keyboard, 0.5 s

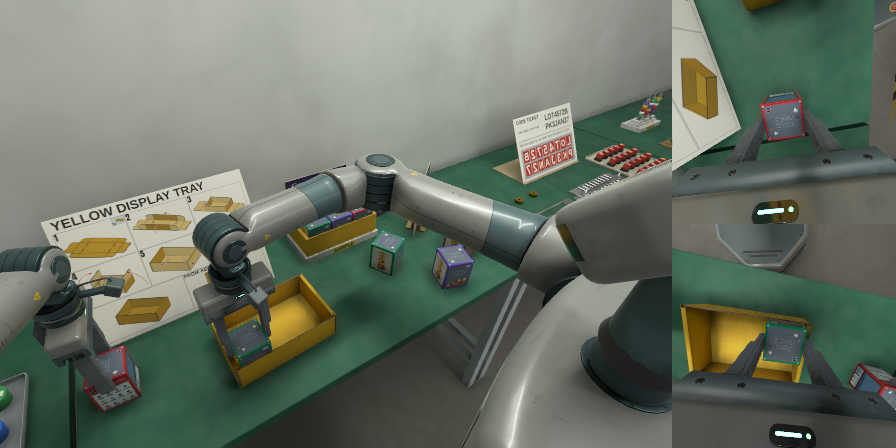R -176 617 423, 0 100 0, -82 0 -57, 68. L -434 624 363, 0 100 0, 48 0 -88, 67. Base. Camera 1503, 0 61 79, 100 0 0

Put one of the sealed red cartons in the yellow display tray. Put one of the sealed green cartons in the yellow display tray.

R> r1 s1 z16 L> d1 r14 q1 x2
